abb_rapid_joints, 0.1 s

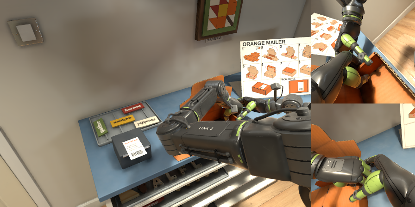R joints -3 24 -19 119 26 -43 71, 450 -76 58, 25 83 -50, 94 -33 -8, 96, tips 19 -13 123, 21 106 124, 4 106 125, -12 107 122, -28 103 103. L joints 57 19 -74 87 77 -57 -38, 441 -63 24, 8 -4 -100, 8 100 -4, 5, tips 17 -34 123, 21 -55 125, 4 -54 123, -12 -61 121, -27 -62 109. Torso joints 382. Base. Camera -55 514 620, 75 -33 -58, -42 -90 -4
T_ROB_R: MoveAbsJ [-2.7,23.6,-19.3,118.7,26.0,-43.1,70.8], vmax, fine, tool0;
T_ROB_R: g_MoveTo 96.0;
T_ROB_R: Set_thumb [19.0,-12.9,123.0];
T_ROB_R: Set_index [21.1,105.6,124.3];
T_ROB_R: Set_middle [4.0,106.4,125.1];
T_ROB_R: Set_ring [-12.0,106.9,121.6];
T_ROB_R: Set_little [-27.8,103.1,102.9];
T_ROB_L: MoveAbsJ [56.8,18.7,-74.0,86.7,77.4,-56.7,-38.3], vmax, fine, tool0;
T_ROB_L: g_MoveTo 4.9;
T_ROB_L: Set_thumb [17.1,-34.3,123.3];
T_ROB_L: Set_index [21.2,-54.7,125.2];
T_ROB_L: Set_middle [4.2,-53.8,123.1];
T_ROB_L: Set_ring [-12.2,-61.4,120.8];
T_ROB_L: Set_little [-26.9,-62.5,109.3];
Set_torso [381.8];
Set_base [0.0,0.0,0.0];

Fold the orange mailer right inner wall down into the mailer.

T_ROB_R: MoveAbsJ [-2.8,23.7,-19.5,118.2,25.8,-42.6,70.4], vmax, fine, tool0;
T_ROB_R: Set_thumb [10.0,-9.9,123.0];
T_ROB_R: Set_index [21.1,104.6,124.3];
T_ROB_R: Set_middle [4.0,104.4,125.1];
T_ROB_R: Set_ring [-13.0,105.9,121.6];
T_ROB_R: Set_little [-27.8,102.1,103.9];
T_ROB_L: MoveAbsJ [56.5,18.7,-74.1,86.4,77.4,-56.6,-38.7], vmax, fine, tool0;
T_ROB_L: g_MoveTo 0.0;
T_ROB_L: Set_thumb [17.1,-40.4,122.3];
T_ROB_L: Set_index [20.7,-47.4,122.8];
T_ROB_L: Set_middle [4.6,-51.3,121.8];
T_ROB_L: Set_ring [-12.2,-61.6,120.8];
T_ROB_L: Set_little [-27.0,-63.2,109.3];
